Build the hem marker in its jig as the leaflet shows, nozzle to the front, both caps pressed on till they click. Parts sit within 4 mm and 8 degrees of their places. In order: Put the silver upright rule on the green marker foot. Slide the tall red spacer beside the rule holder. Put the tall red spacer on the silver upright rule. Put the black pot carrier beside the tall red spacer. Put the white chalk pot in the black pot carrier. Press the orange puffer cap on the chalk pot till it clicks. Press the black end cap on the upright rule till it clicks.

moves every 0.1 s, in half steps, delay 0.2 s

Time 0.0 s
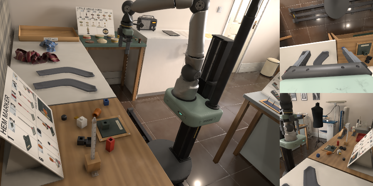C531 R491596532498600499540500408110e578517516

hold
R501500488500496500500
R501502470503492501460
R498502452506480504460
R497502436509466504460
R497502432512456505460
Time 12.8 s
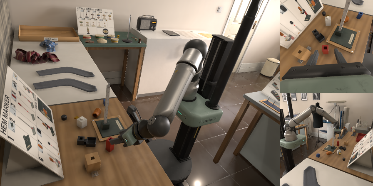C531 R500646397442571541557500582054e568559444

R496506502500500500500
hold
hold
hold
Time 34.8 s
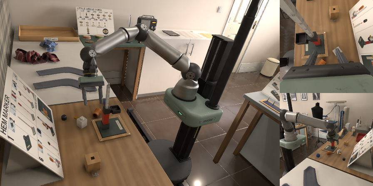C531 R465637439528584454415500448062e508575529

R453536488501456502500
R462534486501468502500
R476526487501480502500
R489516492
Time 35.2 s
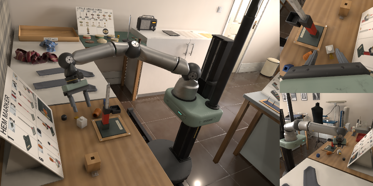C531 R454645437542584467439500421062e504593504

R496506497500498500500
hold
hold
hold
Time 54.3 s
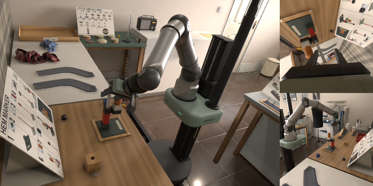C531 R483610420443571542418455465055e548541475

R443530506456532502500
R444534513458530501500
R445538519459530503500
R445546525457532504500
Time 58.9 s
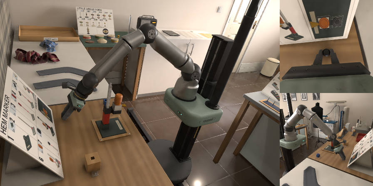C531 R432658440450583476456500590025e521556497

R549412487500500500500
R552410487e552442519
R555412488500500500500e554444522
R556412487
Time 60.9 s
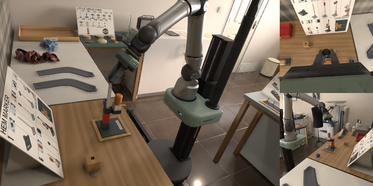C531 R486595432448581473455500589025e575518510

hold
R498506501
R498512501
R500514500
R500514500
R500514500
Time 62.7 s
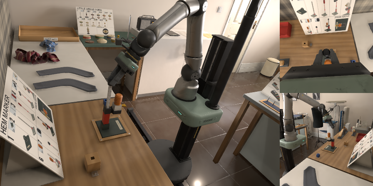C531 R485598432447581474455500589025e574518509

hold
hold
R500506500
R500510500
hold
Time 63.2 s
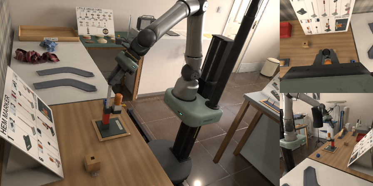C531 R485599432447581474455500589025e573518509

R501502502500500500518
hold
hold
hold
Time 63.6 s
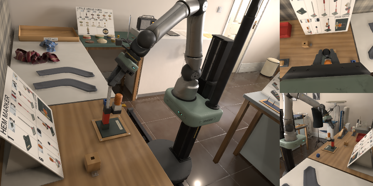C531 R485599432447581473455500589043e573518509

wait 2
R511484504
R523466511
R536446518
R544434521
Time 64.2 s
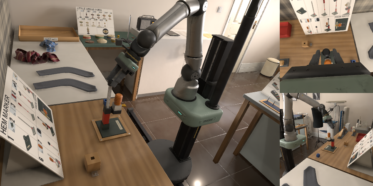C531 R487597432447581473455500589043e577517510

R547432521
R541440520
R530458514
R518474509
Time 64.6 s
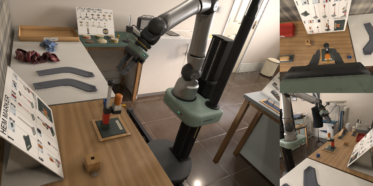C531 R496583437447580473455500589043e593515514

R506486504
R503494501
R503498501
hold
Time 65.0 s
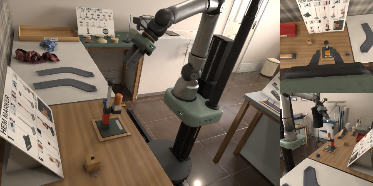C531 R500578439447581473455500589043e597515515

hold
hold
hold
hold
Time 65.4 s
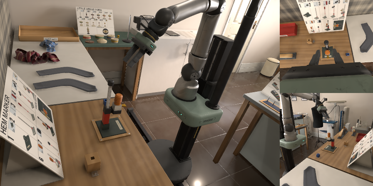C531 R500578439447581474455500589043e597515515

hold
hold
hold
hold
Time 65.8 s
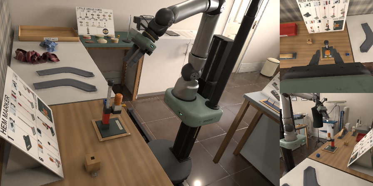C531 R500578439447581474455500589043e597515515

hold
hold
hold
hold
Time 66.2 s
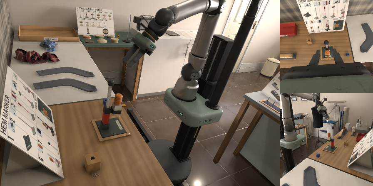C531 R500578439447581474455500589043e597515515

done
